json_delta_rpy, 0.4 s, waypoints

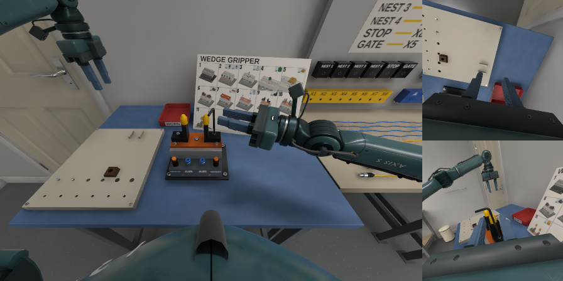R 410 -35 1049, 38 93 1, 93 -38 0, 30. L 581 359 1068, 0 0 -100, 100 1 0, 43. Base. Head 0 43. Camera 112 0 1245, 73 0 -68, 0 -100 0

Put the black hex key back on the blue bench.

{"right": {"position": {"x": 3.2, "y": 15.4, "z": -0.8}, "rotation": {"roll": -2.3, "pitch": -4.7, "yaw": -2.4}}, "left": {"position": {"x": 0.2, "y": 0.2, "z": -0.1}, "rotation": {"roll": 0.0, "pitch": -0.1, "yaw": 0.0}}, "base": {"forward": -0.1, "left": 0.1, "turn_left": 0.0}}
